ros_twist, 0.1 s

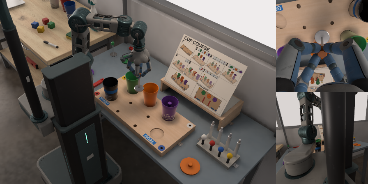R -268 -345 249, 0 0 -100, 62 -79 0, 16, tips 0 -17 156, 17 0 156, 0 18 156, -18 0 156. Base. Camera -1179 444 1226, 56 -48 -68, -65 -76 0

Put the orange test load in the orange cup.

twist: {linear: {x: -0.001, y: -0.016, z: 0.002}, angular: {x: 0.00, y: 0.00, z: 0.00}}
gripper: {position: 0.001}
thumb: {thumb_x: 0.000, thumb_y: 0.000, thumb_z: 0.000}
index: {index_x: 0.000, index_y: 0.000, index_z: 0.000}
middle: {middle_x: 0.000, middle_y: 0.000, middle_z: 0.000}
ring: {ring_x: 0.000, ring_y: 0.000, ring_z: 0.000}
cmd_vel: {linear: {x: 0.000, y: 0.000}, angular: {z: 0.00}}
